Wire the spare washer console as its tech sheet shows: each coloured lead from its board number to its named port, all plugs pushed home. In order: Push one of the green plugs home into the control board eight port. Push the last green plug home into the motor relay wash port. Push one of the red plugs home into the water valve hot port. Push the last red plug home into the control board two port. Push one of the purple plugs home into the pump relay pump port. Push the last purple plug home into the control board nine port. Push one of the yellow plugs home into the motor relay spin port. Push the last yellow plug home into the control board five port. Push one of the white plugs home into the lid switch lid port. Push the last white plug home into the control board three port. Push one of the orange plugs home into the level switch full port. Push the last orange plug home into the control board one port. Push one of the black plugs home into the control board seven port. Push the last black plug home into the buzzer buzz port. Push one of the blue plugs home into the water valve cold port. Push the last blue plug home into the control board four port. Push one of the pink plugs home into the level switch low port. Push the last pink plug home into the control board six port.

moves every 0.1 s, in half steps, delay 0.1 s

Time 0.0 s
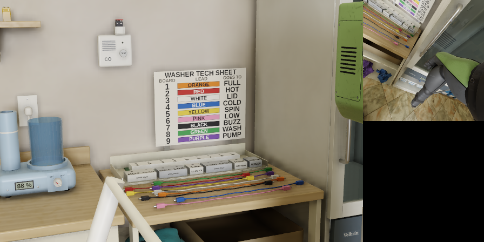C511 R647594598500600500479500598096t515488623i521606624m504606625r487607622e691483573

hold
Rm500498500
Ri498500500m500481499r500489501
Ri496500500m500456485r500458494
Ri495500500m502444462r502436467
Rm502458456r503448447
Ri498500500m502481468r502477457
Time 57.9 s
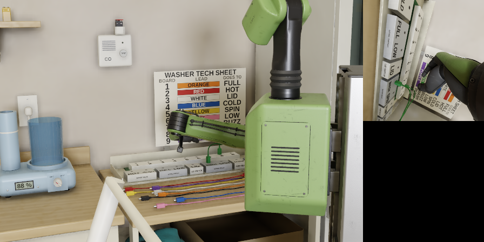C511 R506605692565541563428509569012t515527624i515566626m507543575r490540566e563592629

R502456501e500456500
R501446498e499452502
R501440498e497448501
R501444498e499450502
R502448501e500452500
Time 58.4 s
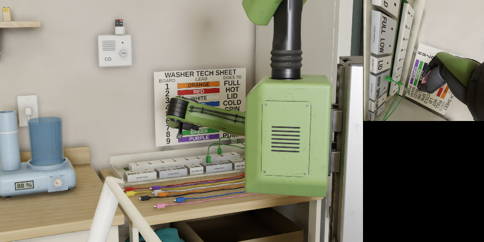C511 R506592692566541563428509569012t515527624i515566626m507543575r490540566e562579630

R502452501e500454500
R500452500e500452500
R501454498e502454501
R501454498e502454501
R503462499e503454499
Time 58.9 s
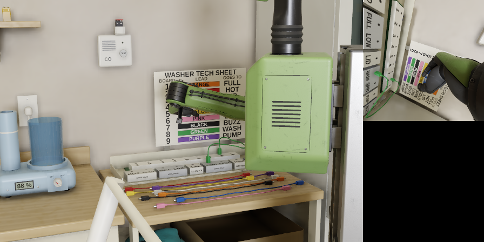C511 R506580692566541563428509569012t515527624i515566626m507543575r490540566e562567630

R502474501e503466499
hold
hold
R498500499
hold
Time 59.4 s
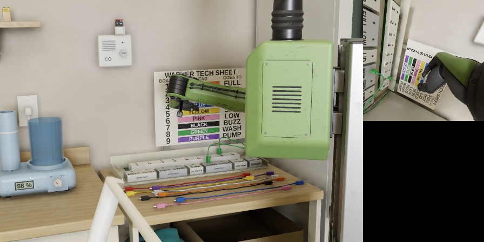C511 R506577692566541563428509569012t515527624i515566626m507543575r490540566e563563629

hold
R501496498
hold
R500496500501500503500
hold
R501500498500500500500
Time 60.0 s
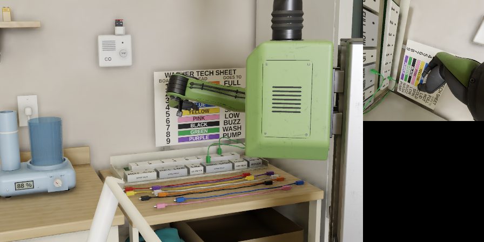C511 R506576692565541563428508569012t515527624i515566626m507543575r490540566e563562630

R501500498
hold
B500500501
B500500510
B500500527
R496498498 B500500547
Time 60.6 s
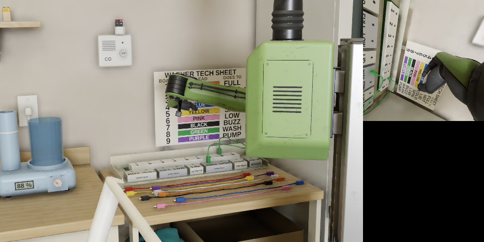C511 R501576690563541565426508567012t515527624i515566626m507543575r490540566e559562629

B500500560
R495500496 B500500565
R497500496500500500500 B500500562
B500500551
R502498501 B500500533
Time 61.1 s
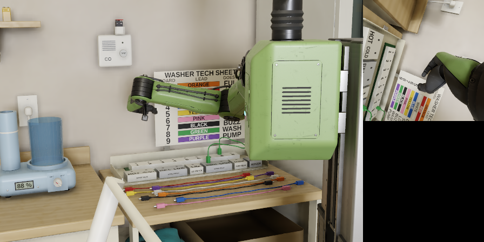C511 R463576672548542577413509549012t515527624i515566626m507543575r490540566e533563626

R503500502
R505500504
hold
hold
R498500499500500500500
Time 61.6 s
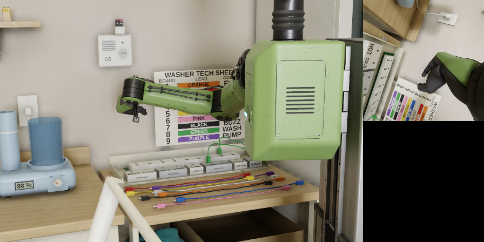C511 R460576670547541578413508548012t515527624i515566626m507543575r490540566e531562625

hold
hold
hold
E490501
E465503
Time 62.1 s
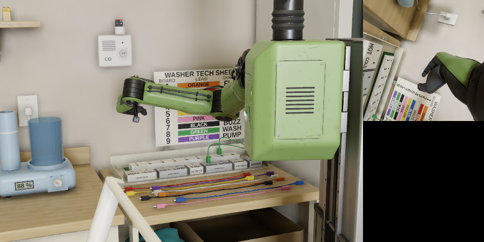C511 R460576670547541578413508548012t515527624i515566626m507543575r490540566e531562625

E433505
E408507
E401508
E417506
E447504
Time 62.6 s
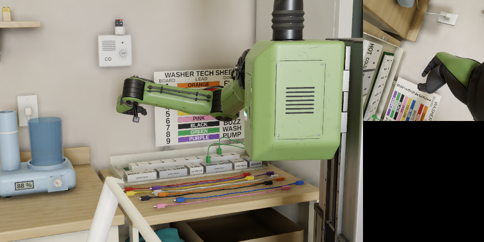C511 R460576670547541578413508548012t515527624i515566626m507543575r490540566e531562625

hold
hold
hold
hold
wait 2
R501508496499502508500
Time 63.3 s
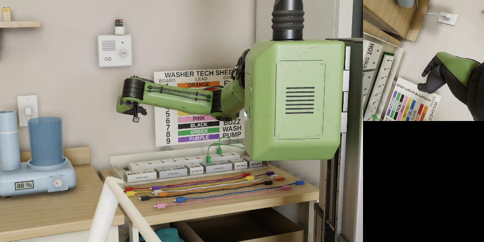C511 R460576670547541578413508548012t515527624i515566626m507543575r490540566e531562625

R501516494498506516500
R500528488494508525500
R498536484494510531500
R499542480491512535500
R499540478491512537500
